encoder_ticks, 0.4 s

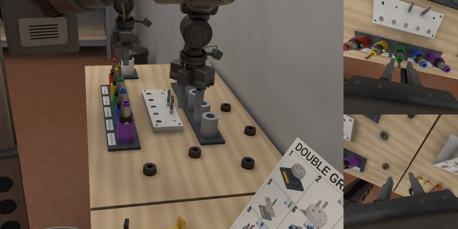R joints 114 56 -127 133 -69 -2 -47, 379 -363 262, 0 0 -100, 49 -87 0, 43. L joints 98 11 -113 132 -69 -8 17, 350 111 225, 0 0 -100, -20 -98 0, 32. Torso joints 930. Base. Camera -64 -1193 738, 38 80 -47, 92 -40 6
3346,2686,598,3563,1268,2028,1516,43,3166,2174,763,3554,1265,1957,2236,32,930,0,0,2048

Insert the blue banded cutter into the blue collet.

3344,2687,597,3564,1269,2025,1515,43,3115,2163,723,3260,1316,2006,1970,32,932,0,0,2048
